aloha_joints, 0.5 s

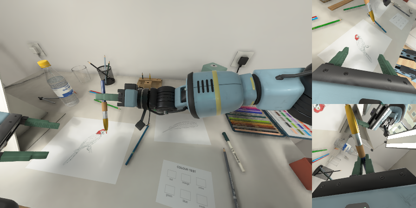R joints 142 7 -115 92 -108 -28 -111, 496 215 156, -6 100 2, -76 -6 65, 10. L joints 100 114 -66 133 -40 48 -63, 373 344 83, 34 -68 -65, -89 -45 1, 88. Torso joints 207. Base. Camera 257 10 368, 73 9 -68, 12 -99 0
[1.749, 1.994, -1.159, 2.328, -0.696, 0.845, -1.096, 0.80, 2.478, 0.129, -2.002, 1.614, -1.893, -0.482, -1.930, 0.09, 0.207, 0.000, 0.000, 0.000]

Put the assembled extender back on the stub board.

[1.771, 2.041, -1.204, 2.320, -0.657, 0.875, -1.168, 0.80, 2.354, 0.281, -1.831, 1.719, -1.334, -0.227, -2.008, 0.00, 0.207, 0.000, 0.000, 0.000]
